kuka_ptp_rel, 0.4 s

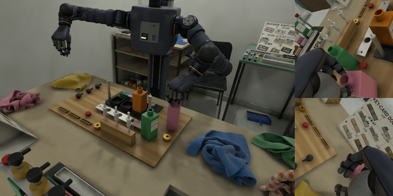R joints 115 82 -103 120 83 -64 27, 480 -329 1027, 0 1 -100, 97 26 0, 20, tips 14 29 124, 23 65 125, 6 64 125, -10 40 66, -21 39 60. L joints 48 46 -23 89 75 -86 -26, 587 308 951, 0 0 -100, -68 73 0, 6, tips 15 -32 124, 15 -63 125, 7 -43 70, -10 -40 62, -21 -39 56. Torso joints 650. Base. Camera 1227 435 1357, -80 -31 -52, -38 92 3

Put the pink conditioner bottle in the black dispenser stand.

R: GRIP(19.9)
L: PTP_REL {A1 12.36, A2 -3.93, A3 -2.41, A4 -8.04, A5 8.49, A6 -12.81, A7 -15.32}
L: GRIP(0.0)
L: SET_thumb({thumb_x -0.9, thumb_y 9.7, thumb_z 5.0})
L: SET_index({index_x -1.3, index_y -8.1, index_z 5.0})
L: SET_middle({middle_x 0.1, middle_y -0.1, middle_z -2.8})
L: SET_ring({ring_x 0.1, ring_y 0.1, ring_z -1.7})
L: SET_little({little_x -0.9, little_y -1.1, little_z -2.9})
